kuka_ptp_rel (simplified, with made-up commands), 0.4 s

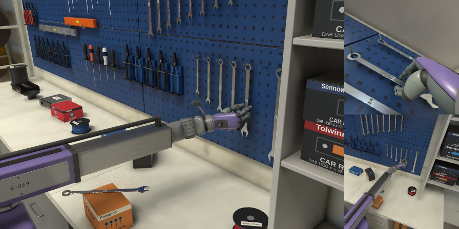R joints -90 88 312 68 37 27, 156 990 1244, -5 97 24, 100 5 0, 6, tips 15 30 122, 15 65 123, 6 36 87, -9 31 79, -18 32 70. Torso joints 709. Camera 896 107 1646, -75 55 -35, 60 80 -3

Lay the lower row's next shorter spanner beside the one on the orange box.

GRIP(0.5)
SET_thumb({thumb_x 0.2, thumb_y 5.3, thumb_z 0.0})
SET_index({index_x -0.1, index_y 0.5, index_z 0.1})
